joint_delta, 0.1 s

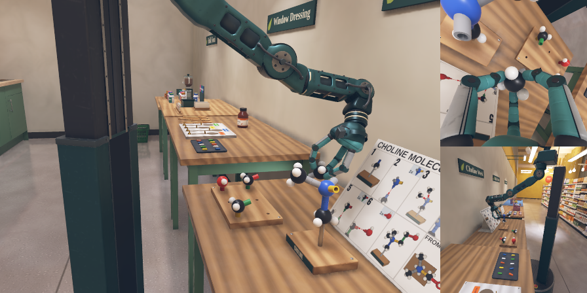R joints -21 49 31 -31 -98 -109, 494 120 191, -50 -4 -87, -45 87 22, 36, tips 0 -24 152, 23 13 152, -24 14 152. Torso joints 812. Base. Camera 365 -790 489, -18 95 -26, 98 19 2

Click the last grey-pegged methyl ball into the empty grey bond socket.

R486496531457542349485t500517492i480488490m521487489 B500500500
